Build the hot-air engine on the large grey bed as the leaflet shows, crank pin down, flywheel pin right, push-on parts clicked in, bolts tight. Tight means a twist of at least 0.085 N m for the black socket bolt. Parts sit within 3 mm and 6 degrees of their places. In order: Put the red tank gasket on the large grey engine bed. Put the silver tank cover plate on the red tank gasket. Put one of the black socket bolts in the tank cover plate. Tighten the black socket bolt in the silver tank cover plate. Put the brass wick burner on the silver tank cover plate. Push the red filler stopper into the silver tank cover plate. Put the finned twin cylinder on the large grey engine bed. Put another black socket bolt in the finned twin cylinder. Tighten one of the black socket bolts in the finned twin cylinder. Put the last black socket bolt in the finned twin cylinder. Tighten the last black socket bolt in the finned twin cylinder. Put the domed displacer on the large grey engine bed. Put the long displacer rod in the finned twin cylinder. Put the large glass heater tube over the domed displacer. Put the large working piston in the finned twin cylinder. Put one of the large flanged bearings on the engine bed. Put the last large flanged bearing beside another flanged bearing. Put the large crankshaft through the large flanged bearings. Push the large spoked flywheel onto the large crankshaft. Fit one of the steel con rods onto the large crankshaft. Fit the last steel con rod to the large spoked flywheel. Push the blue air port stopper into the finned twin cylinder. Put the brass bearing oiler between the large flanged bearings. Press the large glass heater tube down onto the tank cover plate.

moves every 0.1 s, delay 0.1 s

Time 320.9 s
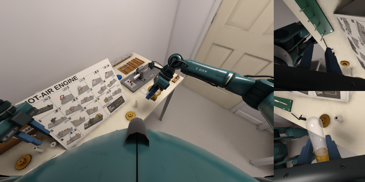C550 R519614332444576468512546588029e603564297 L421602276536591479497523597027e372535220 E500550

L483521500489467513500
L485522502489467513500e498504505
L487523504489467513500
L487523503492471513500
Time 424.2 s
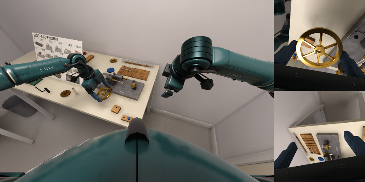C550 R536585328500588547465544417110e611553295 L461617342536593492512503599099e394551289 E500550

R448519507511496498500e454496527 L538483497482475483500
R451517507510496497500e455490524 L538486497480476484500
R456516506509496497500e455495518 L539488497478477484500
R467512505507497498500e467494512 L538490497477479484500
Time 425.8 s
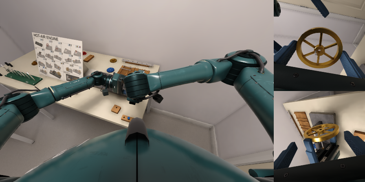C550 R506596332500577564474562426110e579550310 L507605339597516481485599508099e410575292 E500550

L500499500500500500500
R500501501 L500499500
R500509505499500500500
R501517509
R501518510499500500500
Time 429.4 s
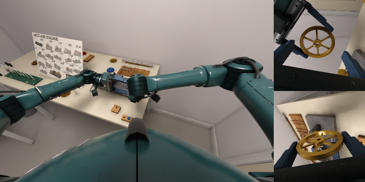C550 R506606339498579562470558424099e581554309 L494604339596521483484594529110e402573287 E500550

R499480512494513521500 L496507491536504503460
R499479518492517525500 L496506493536505504460
R499481523490519527500 L497506494536506504460
R500485528489519528500 L497507495536508505500
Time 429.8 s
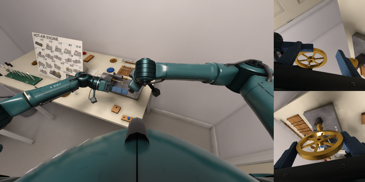C550 R505598344485582555440537429099e588556307 L492607335594533492484564575077e396572281 E500550

R500490530488519528500 L498506497535508506500
R500497532486520527500 L498506500535509506500
R500503532484519526500 L499506501535510507500
R500511531483518525500 L499506503534510508500
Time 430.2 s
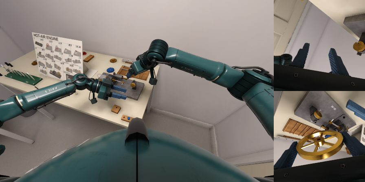C550 R505594358465582545415492449099e592562304 L491610334590543502492514599046e393572277 E500550

R500519531482519525500 L499506504534510508500
R499528528481519524500 L500506506534511509500
R499535525480518523500 L500506508534512510500
R498541520480515520500 L501505510533512511500
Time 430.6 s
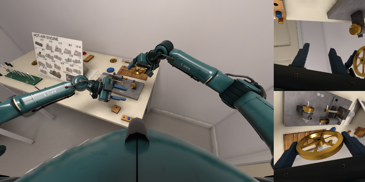C550 R505602372446577535416449483099e588571301 L491613336585551512509462592046e392572276 E500550

R498542514481513517500 L502505511532512512500
R497537508485510514500 L502505513532513513500
R497529502490507510500 L502505514531513514500
R496516495494504505500 L502506516531514515500
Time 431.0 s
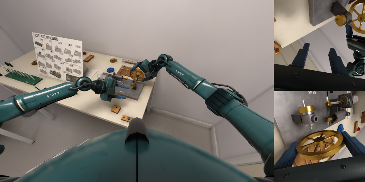C550 R505620379433569527433428517099e580579300 L491615341578557524536427558046e393571278 E500550

R496506491 L503505518530514515500
R497500493 L503505520529514516500
L503505521528514516500
L503504520525513515500
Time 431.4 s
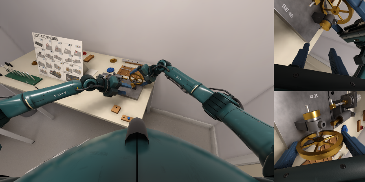C550 R504625377431567526437426524099e579582298 L493617349571562535562422511046e396571283 E500550

L503503517521511513500
L503503513515508510500
L501502509510505507500
L500500504505502504500
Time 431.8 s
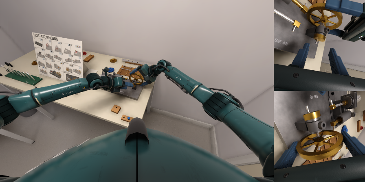C550 R504624377431567526437426524099e579582298 L494619357565563543575439476046e400571287 E500550

L500500501
hold
L500500500
L501501501501500500500
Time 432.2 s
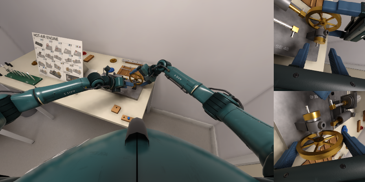C550 R503624377431567526437426523099e579582298 L494619358563563545577443472046e401571287 E500550

L505504505502500500500e505500504
L508507510504500501500
L509508510
L508508508502500501500
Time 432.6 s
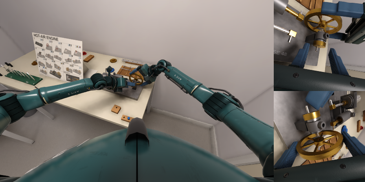C550 R503625377431567526437426523099e579582298 L496622361563562547578445469046e403572289 E500550

L507507507
L506506505
L504504502
hold
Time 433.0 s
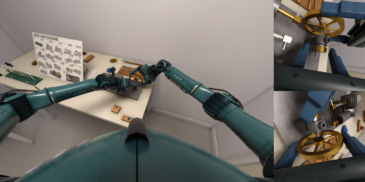C550 R503625376431567526437426523099e579582298 L500625364562562548578446469046e408574291 E500550

hold
L500499500
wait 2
L500500500500500500460
L500500500500500500460
